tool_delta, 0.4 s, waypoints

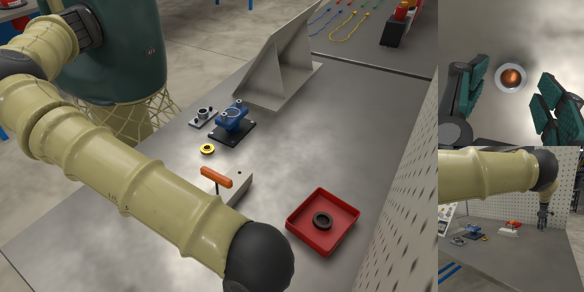R 25 557 158, 0 100 0, -63 0 78, 64. Base. Camera 1458, -4 67 74, 100 6 0

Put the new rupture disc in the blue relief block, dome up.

R500500516 B501500500
